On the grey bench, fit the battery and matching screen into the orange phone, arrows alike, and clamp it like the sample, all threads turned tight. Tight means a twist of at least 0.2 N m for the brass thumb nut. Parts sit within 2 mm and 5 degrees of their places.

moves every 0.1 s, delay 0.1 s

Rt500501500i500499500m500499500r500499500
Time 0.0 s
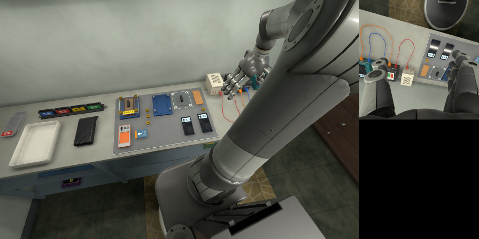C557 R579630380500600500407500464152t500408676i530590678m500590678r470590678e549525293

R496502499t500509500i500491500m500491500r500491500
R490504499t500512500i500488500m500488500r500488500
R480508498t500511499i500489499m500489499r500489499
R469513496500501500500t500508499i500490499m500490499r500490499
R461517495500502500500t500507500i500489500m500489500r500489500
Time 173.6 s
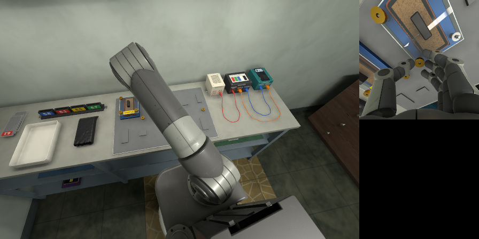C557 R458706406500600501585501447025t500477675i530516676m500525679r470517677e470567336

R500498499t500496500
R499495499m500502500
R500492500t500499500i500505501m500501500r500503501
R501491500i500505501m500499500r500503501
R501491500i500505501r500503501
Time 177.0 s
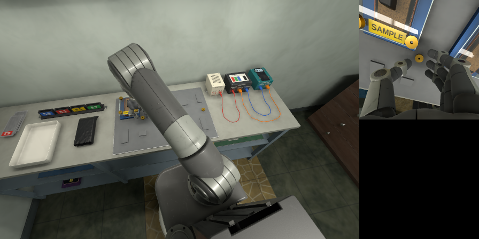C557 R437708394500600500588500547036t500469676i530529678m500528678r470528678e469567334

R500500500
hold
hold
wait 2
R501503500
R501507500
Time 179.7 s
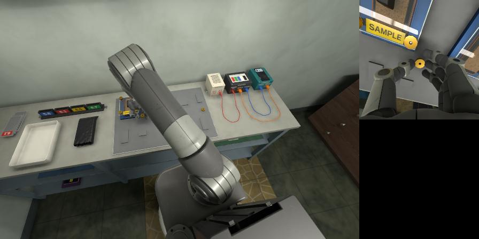C557 R437709394500600500588500547023t500478675i530517677m500524678r470519677e469568335

R500490500
R499492500
hold
hold
hold
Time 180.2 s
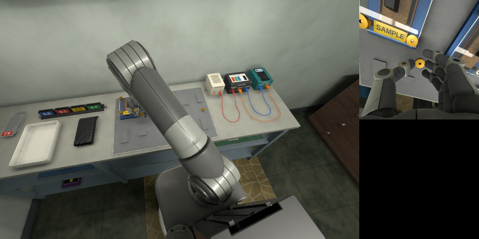C557 R437704394500600500588500547023t500478675i530517677m500524678r470519677e470564333

hold
R501496500e504497501
R501492500
R501489500
R500488500500496500500
R499491500500481500500
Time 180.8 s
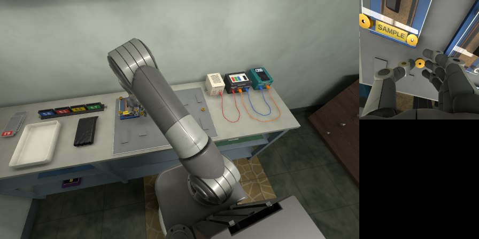C557 R437702394500600500588500547023t500478675i530517677m500524678r470519677e471562332

R500497500500465500500
R501500500500458500500
R501500500500457500500
R500499500500457500500
R500499500500457500500
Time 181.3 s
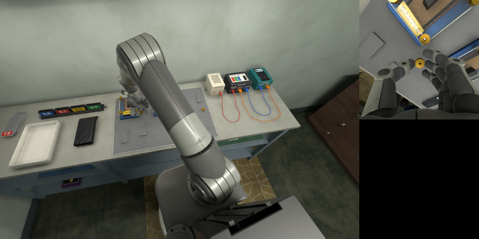C557 R437699394500600500537500593023t500478675i530517677m500524678r470519677e479560337

R500500500500457500500
R501500500500460500500
R504500501500473500500
R508499503500487500500
R514499505500491500500
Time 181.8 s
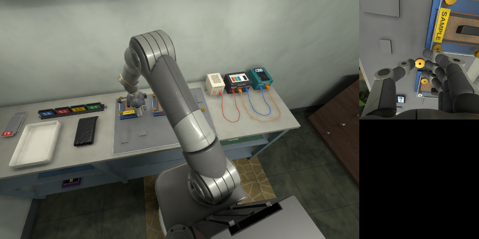C557 R438699394500600500473500596023t500478675i530517677m500524678r470519677e484561340

R518499506500488500500
R522499507500485500500
R523499508499483500500
R524499508499483500500
R525499508500483500500
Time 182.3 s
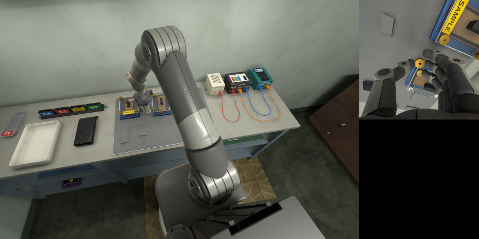C557 R450699398500600500446500584023t500478675i530517677m500524678r470519677e494559345

R525499508500482500500
R524498508500482500500
R524498508500483500500
R525499508500483500500
R524499508500482500500
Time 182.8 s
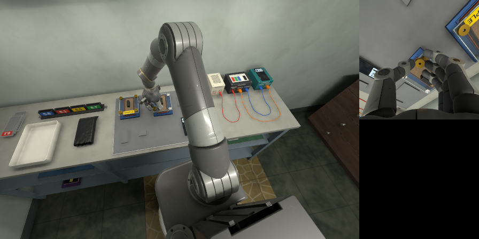C557 R462698402500600500423500564023t500478675i530517677m500524678r470519677e503557347

R524499509500482500500
R524499508500483500500
R525500508500483500500
R524501508500482500500
R523502508500483499500
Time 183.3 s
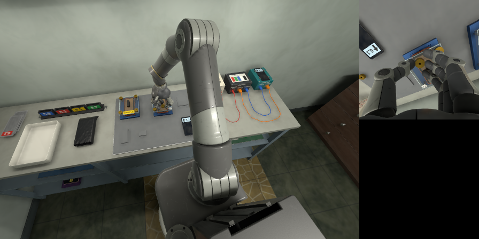C557 R476698407500600500406500534023t500478675i530517677m500524678r470519677e514557350

R520504507500487499500
R516507505500491500500
R510508503
R503507501500499500500m500493498
hold
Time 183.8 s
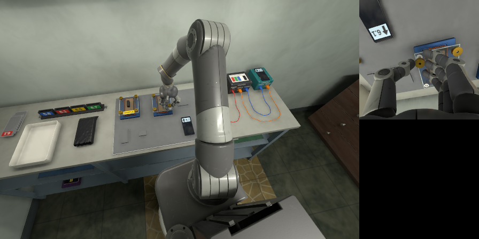C557 R485701410500600500401500513023t500478675i530517677m500524678r470519677e521560352

hold
hold
R500500500
hold
hold
hold
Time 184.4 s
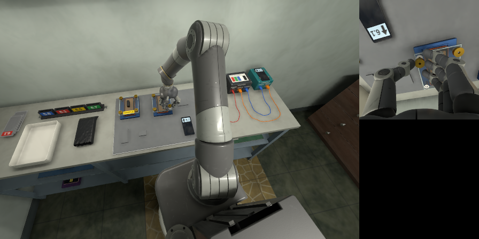C557 R485702410500600500401500513023t500478675i530517677m500524678r470519677e521560353

R501501499
R501502499
R500503500
R500503500
R500504500
R500505499
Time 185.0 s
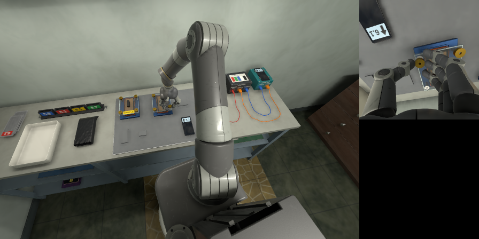C557 R485704410500600500401500513023t500478675i530517677m500524678r470519677e520561353

R500505500
R500504500
R500502500
hold
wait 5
R500501499500522500500t500506499i500499500m500492498r500498500
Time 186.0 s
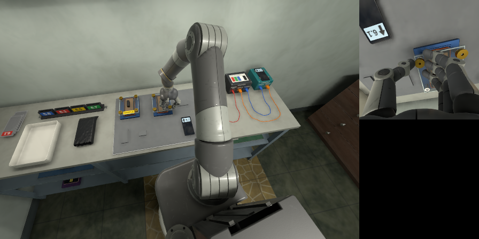C557 R485705410500600500401500513023t500478675i530517677m500524678r470519677e520562354

R500501499500543500500t500507498i500498499e488497497
R499500499500550500500m500491497
R499501500500551500500t500507498i500498500
R499501500500551500500
R499500500500551500500
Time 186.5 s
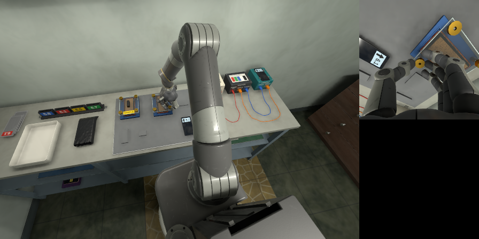C557 R485706409500600500442500581022t500478675i530515676m500523678r470518677e511560352

R499500500500551500500
R499500501500550500500
R499501501500550500500
R499501501500551500500
R500500501500551500500
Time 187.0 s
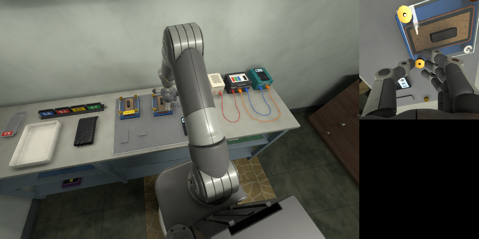C557 R485706409500600500535500594022t500478675i530515677m500523678r470517677e500560349

R500501501500550500500
R500501501500551500500
R500500502500551499500
R500501502500550499500
R501501501500550500500
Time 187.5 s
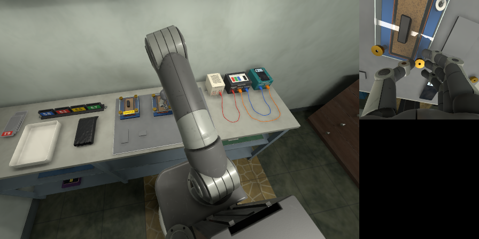C557 R485706410500600500598500522022t500478675i530515677m500523678r470517677e488562345

R501501501501551500500e482505494
R501501501500551500500t500506499m500493499r500499500
R501501501500550500500t500502500m500498500
R502501500500547499500t500499500i500501500m500501500r500501500
R502501499500529499500t500497500i500503500m500501500r500503500
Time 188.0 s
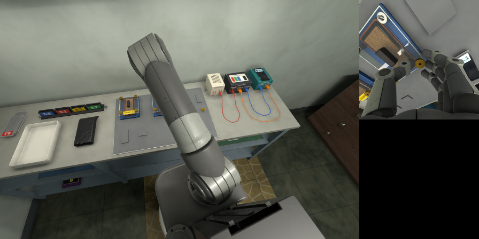C557 R485706410499600500579501439023t500479676i530515677m500524678r470517677e480565342

R501501499500506500500t500496499i500504500m500503499r500505500
R501501499500479500500i500504500
R501500499500458500500t500497500r500503500
R500500499500451500500m500499500
R500500500500450500500i500505501r500503501
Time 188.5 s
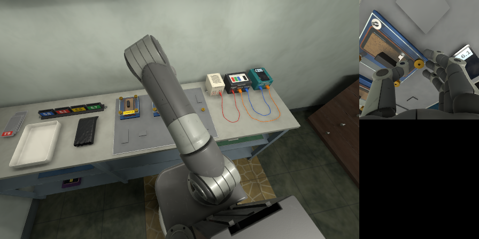C557 R485706410500600500588500452030t500474675i530519677m500527677r470522677e483564343

R500500500500449500500i500505501
R500499500500449500500i500505501
R500499500500450500500t500499500r500502500
R500500500500450500500
R500500500500450500500i500501500
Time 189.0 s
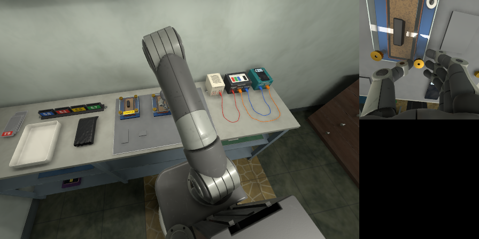C557 R485706410500600500593500538030t500473676i530524678m500526678r470524678e492561346

R500500500500450500500
R501500500500450500500
R500500500500450500500
R500500500500450500500e523501507
R500500500500450500500
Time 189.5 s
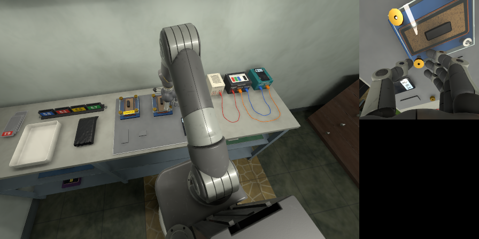C557 R485706410500600501521499598030t500472676i530525678m500526678r470525678e503560349

R501499500500450500500
R500500500499450500500
R500500499499450500500
R500500500500450500500
R500500500500450500500
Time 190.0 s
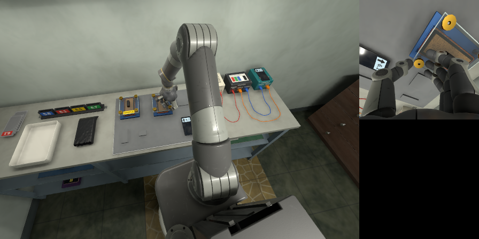C557 R485706410500600500430500572030t500472676i530525678m500526678r470525678e514561352

R500500499500450500500
R500501500500450500500
R500500500500449500500
R500500500500450500500
R500501500500450500500
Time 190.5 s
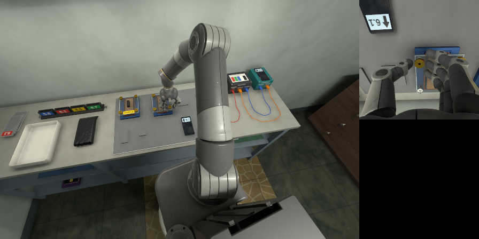C557 R485706410500600500402500482030t500472676i530525678m500526678r470525678e524563355

R500500500500450500500
R501499500500450500500
R500500500500449500500
R500501500500450500500t500504500i500497500m500497500r500497500
R500500500500450500500i500496500m500496500r500496500
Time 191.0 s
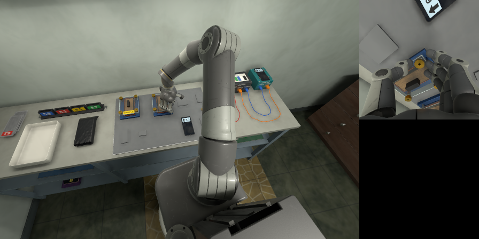C557 R485706410500600500469500405030t500472676i530525678m500526678r470525678e533568358

R500500499500453500500t500504500
R500500500500471500500t500504500i500496500m500496500r500496500
R500500500t500499500m500496500r500496500
Rt500501499i500501500m500501500r500501500
Rt500504499i500500499m500499500r500500499
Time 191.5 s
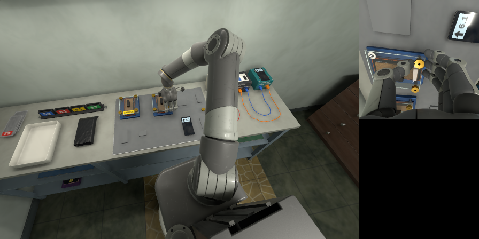C557 R485706410500600500523500403023t500476676i530520678m500522678r470520678e536570358

R500500500500504500500t500509497i500498499m500497499r500499499
R500500500500521500500t500510497i500497499m500496499r500497499
R500500500500540500500i500497499m500495498e493495498
R500500499500550500500r500497500
R500500499500552500500i500498500m500494498
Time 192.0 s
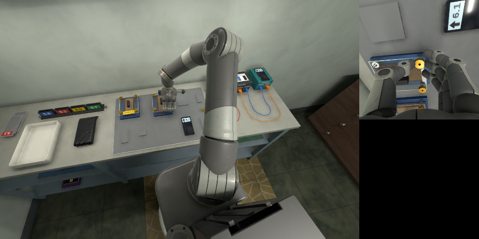C557 R485706410500600500481500402021t500479675i530518676m500523678r470518677e533568358

R500499499500552500500
R499499499500552500500
R499499499500552500500i500499500m500493499
R499499500500552500500
R499499500500552500500t500508498
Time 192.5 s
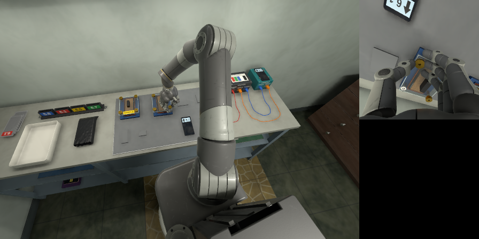C557 R485706410500600500411500454021t500479675i530516677m500523678r470516677e526565356

R499500500500552500500m500493498r500499500
R499500500500552500500i500499500
R499499501500552500500m500492498
R499500501500552500500
R499500501500552500500e483497495
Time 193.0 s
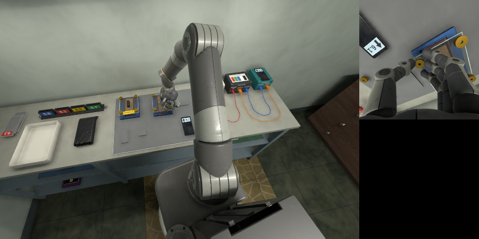C557 R485706409500600500414500551021t500479676i530515676m500522678r470516677e517562353

R500499501500552500500m500493498
R500500501500552499500
R500500501500552499500
R500499501500552500500
R501500501500552500500t500507497
